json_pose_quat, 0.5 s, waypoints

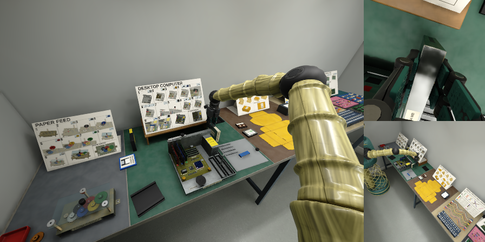R 910 -378 113, 1 0 -100, 20 -98 0, 25. Base. Head -10 35. Camera 138 -17 725, 81 -14 -58, -17 -98 0
{"arm": {"position": [0.910, -0.378, 0.113], "rotation": [0.002, -0.995, -0.102, -0.005], "gripper": 0.025}, "base": [0.000, 0.000, 0.000], "head": [-0.174, 0.612]}

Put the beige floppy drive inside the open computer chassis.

{"arm": {"position": [0.883, -0.371, 0.230], "rotation": [0.001, -0.995, -0.103, -0.003], "gripper": 0.000}, "head": [-0.172, 0.611]}
